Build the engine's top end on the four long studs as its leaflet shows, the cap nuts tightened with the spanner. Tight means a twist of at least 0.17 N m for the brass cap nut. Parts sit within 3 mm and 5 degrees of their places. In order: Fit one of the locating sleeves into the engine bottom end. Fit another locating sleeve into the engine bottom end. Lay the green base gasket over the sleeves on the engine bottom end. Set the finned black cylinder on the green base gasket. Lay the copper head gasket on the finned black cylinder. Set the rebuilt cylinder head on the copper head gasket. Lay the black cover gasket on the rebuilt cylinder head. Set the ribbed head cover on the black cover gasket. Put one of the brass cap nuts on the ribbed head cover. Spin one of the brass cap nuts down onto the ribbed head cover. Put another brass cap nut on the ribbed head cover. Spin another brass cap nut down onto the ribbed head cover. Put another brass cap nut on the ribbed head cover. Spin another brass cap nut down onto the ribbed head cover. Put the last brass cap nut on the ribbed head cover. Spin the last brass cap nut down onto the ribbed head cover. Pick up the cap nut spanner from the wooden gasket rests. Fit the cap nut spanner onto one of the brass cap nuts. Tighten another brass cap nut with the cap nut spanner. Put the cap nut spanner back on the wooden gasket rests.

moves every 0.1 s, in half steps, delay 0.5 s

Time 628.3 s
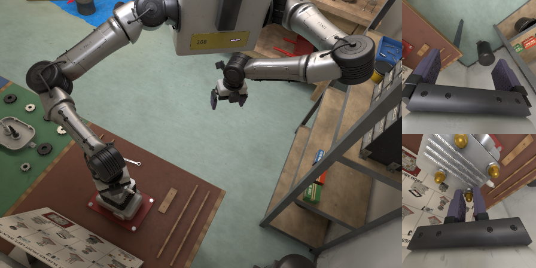C557 R455731341500600500582500557017e403681404 L545713421500600500598500521094e612627396

R500502500499382502500
R500500500500382500500
R500500500500382500500
R500500500500382500500
R502500501500380500500
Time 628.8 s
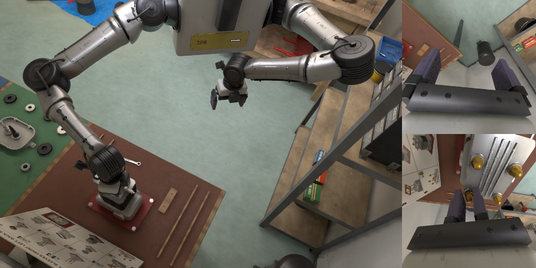C557 R455731341500600500487500599017e403678404 L545713421500600500598500521094e613627396

R500500500500388500492e497484498
R500500500500430500500
R498498499498474499500
R500500500
hold
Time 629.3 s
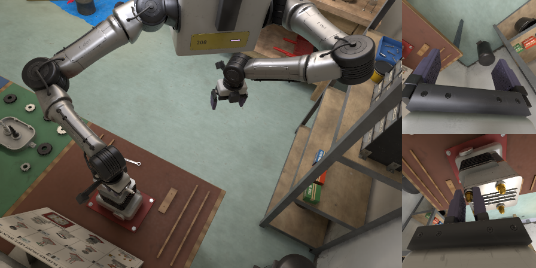C557 R455731341500600500406500534017e402677403 L545713421500600500598500521094e613627396

hold
hold
hold
R500500500500548500500
R500502500502598501500
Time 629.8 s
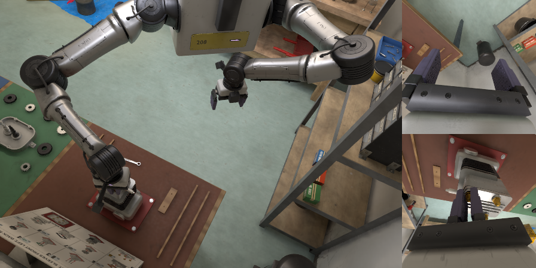C557 R455731341501600499400501503010e402675403 L545713421500600500598500521094e613627396

R500502500502618501500
R502502501500618500500
R502502501500618500500
R502502501500620500500
R502502501500618500500
R502502501501618498500
R503502500501618498500
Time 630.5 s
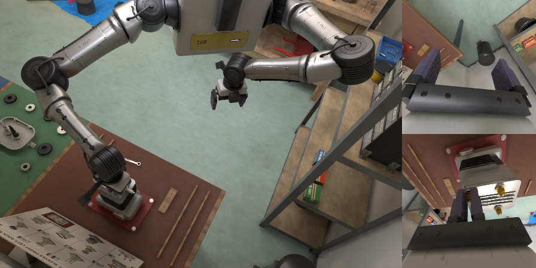C557 R455731341500600500424500565010e402676403 L545713421500600500598500521094e613627396

R503502500500620500500
R501502498500618500500e500502500
R501502498500618500500
R500500500500620500500
R501500498498620499500
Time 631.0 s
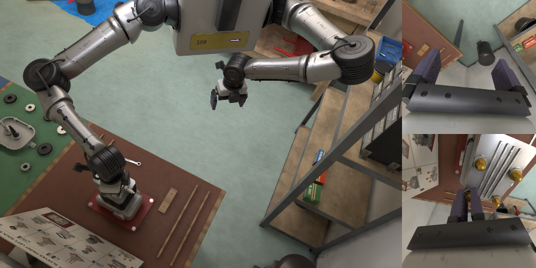C557 R455731341500600500522500598010e403679404 L545713421500600500598500521094e613627396

R501500498498618499500
R501500498500618500500
R501500498501618498500
R501500498498618499500
R500502500500618500500
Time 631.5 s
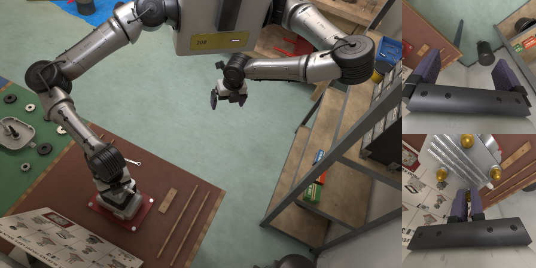C557 R455731341500600501597500525010e403681404 L545713421500600500598500521094e613627396

R500502500500620500500e500504503
R500502500500620500500
R500502500500618500500
R500502500500618500500
R500502500500610500507
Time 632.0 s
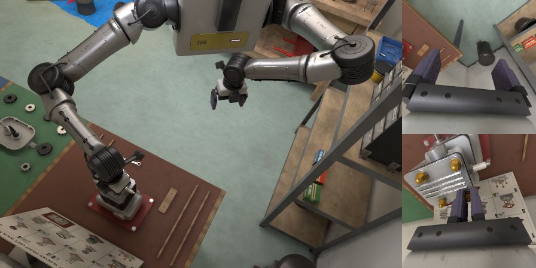C557 R455731341500600500567500426010e404685405 L545713421500600500598500521094e613627396

R500502500500570500500
R500500500500526500500
hold
R500500500498500499500
hold
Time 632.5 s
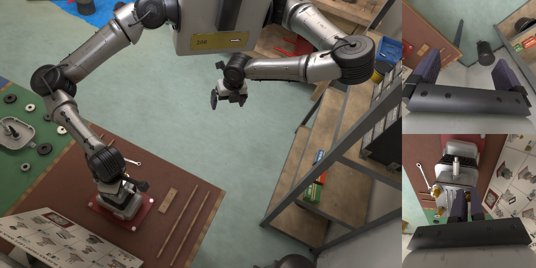C557 R455731341500600500466500406010e405687406 L545713421500600500598500521094e613627396

R500500500500492500500
R500500500500452500500
R500500500500408500500
R500500500500386500500
R500500500500382500500
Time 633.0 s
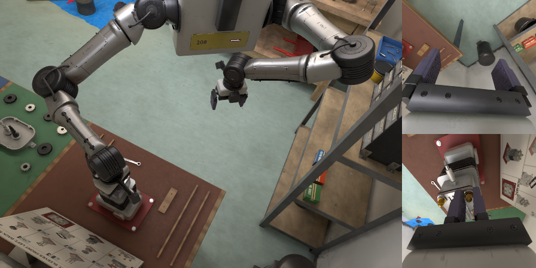C557 R455731341501600499447500415017e405688406 L545713421500600500598500521094e613627396

R500500500500382500500
R500500500500380500500e496482495
R500500500500380500500
R500500500499382502500
R500500500500382500500
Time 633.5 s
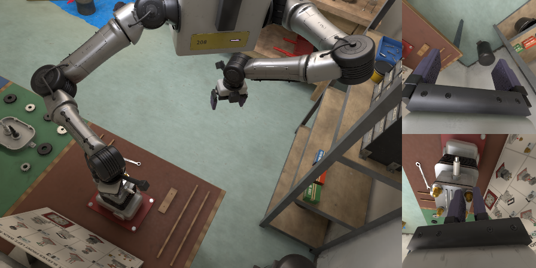C557 R455731341501600500510500401017e404686406 L545713421500600500598500521094e613627396

R500500500500382500500
R498500499500380500500
R500500500500380500500
R500500500500382500500
R500500500500382500500
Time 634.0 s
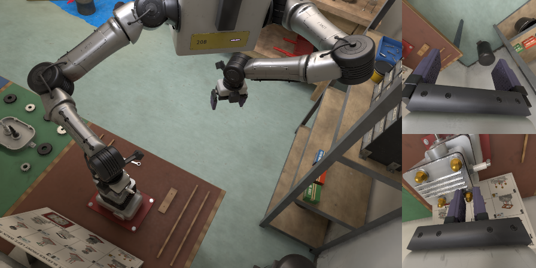C557 R455732341500600500593500463017e404682405 L545713421500600500598500521094e612627396

R500500500500382500500e495484496
R500500500500382500500
R500498500500382500500
R500500500498382499500
R500500500498380499500
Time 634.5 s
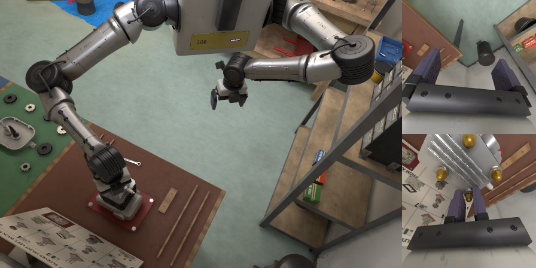C557 R455731341500600500575500566017e403680404 L545713421500600500598500521094e612627396

R500500500499380502500
R500500500499382502500
R500500500500382500500
R500500500500382500500
R500500500500390500492
